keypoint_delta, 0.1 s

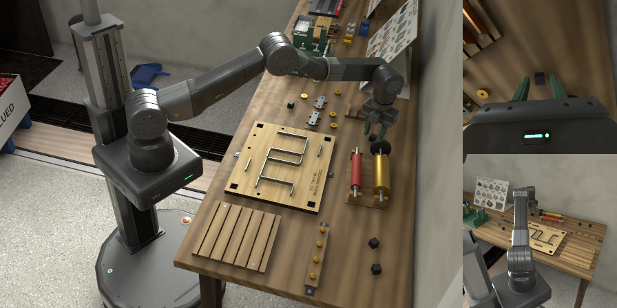R 494 1026 1211, 0 100 0, 76 0 -65, 43. Base. Camera 1039, 0 68 73, 100 0 0

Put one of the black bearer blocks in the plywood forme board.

R500500500531500474470500526 B500500500
